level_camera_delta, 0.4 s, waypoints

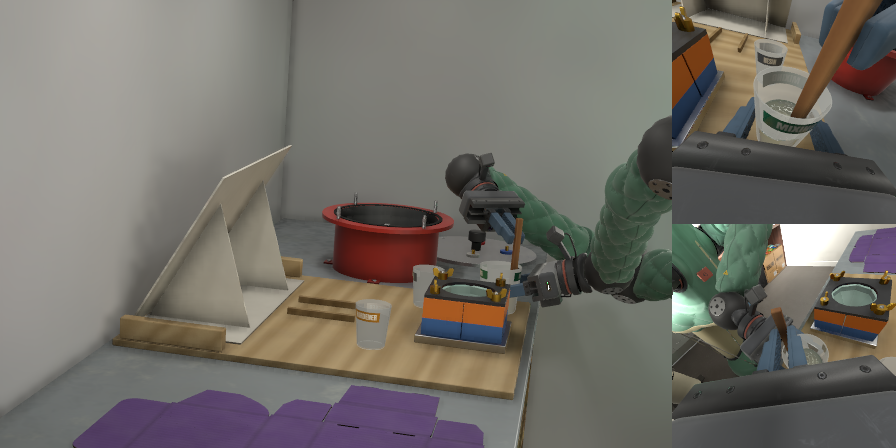R 354 424 2004, 34 37 -86, -93 -1 -37, 11. L 330 524 1992, -89 32 31, 33 0 95, 68. Base. Camera 576, 1 21 98, 100 -7 0

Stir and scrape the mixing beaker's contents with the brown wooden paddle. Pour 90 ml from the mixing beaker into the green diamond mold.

R445501501500500499489 L499500500500500500496 B500500498
